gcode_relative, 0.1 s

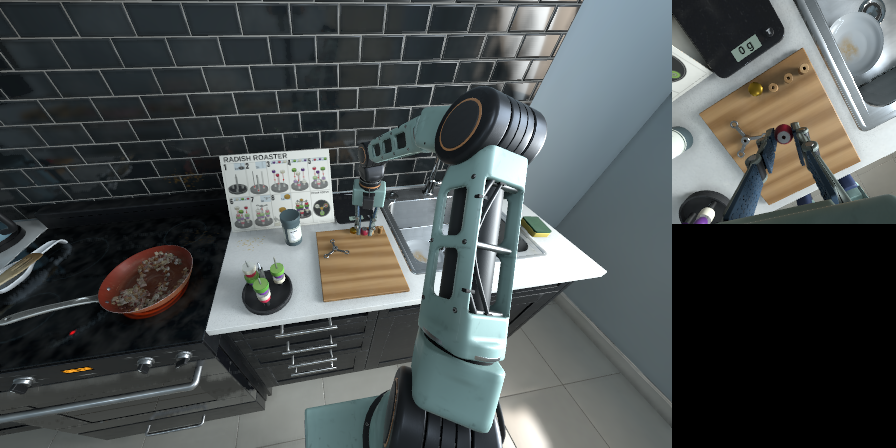R 578 -61 111, 1 0 -100, -27 -96 0, 27. Base. Camera 3 123 670, 74 -11 -67, -14 -99 0

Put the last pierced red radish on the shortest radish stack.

G91 G1 X-8.5 Y23.8 Z9.3 A0.2 B0.1 C-0.4 S23.9
